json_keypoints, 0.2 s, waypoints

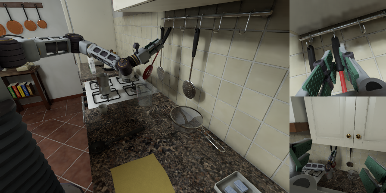R 371 80 735, 39 92 -7, 86 -39 -31, 112. L 583 697 422, 63 64 44, 71 -71 2, 18. Camera 801 -90 535, -32 81 -48, 94 35 -3
{"right": {"points": [324.4, -29.7, 743.3, 314.4, 106.4, 755.2, 428.4, 54.5, 714.0]}, "left": {"points": [507.4, 620.2, 369.1, 596.4, 683.8, 421.9, 569.4, 710.7, 421.2]}}

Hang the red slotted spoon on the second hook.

{"right": {"points": [324.4, -29.5, 743.1, 314.3, 106.5, 755.2, 428.4, 54.6, 714.0]}, "left": {"points": [525.2, 637.1, 340.6, 600.4, 701.3, 409.4, 586.1, 715.3, 409.0]}}
